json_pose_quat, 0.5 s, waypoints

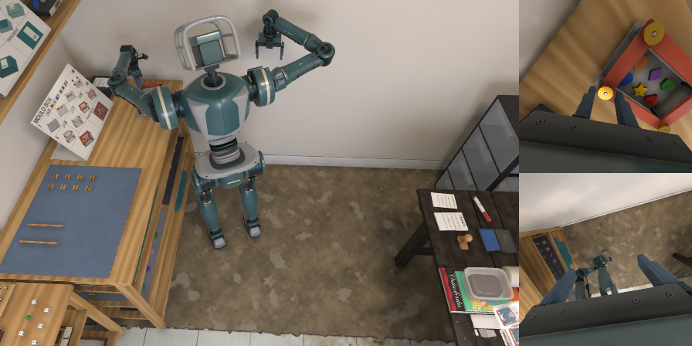R 331 -357 287, 1 1 -100, -39 -92 -1, 110. L 608 318 84, 0 0 -100, -97 -22 0, 35. Base. Camera -1105 201 1402, 55 -19 -81, -33 -94 0
{"right": {"position": [0.331, -0.357, 0.287], "rotation": [0.004, -0.980, 0.199, -0.004], "gripper": 0.110}, "left": {"position": [0.608, 0.318, 0.084], "rotation": [0.000, -0.782, 0.623, 0.003], "gripper": 0.035}, "base": [0.000, 0.000, 0.000]}

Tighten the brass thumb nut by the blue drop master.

{"right": {"rotation": [0.002, -0.981, 0.195, -0.002]}, "left": {"position": [0.553, 0.292, 0.149], "rotation": [0.000, -0.781, 0.624, 0.003], "gripper": 0.075}}
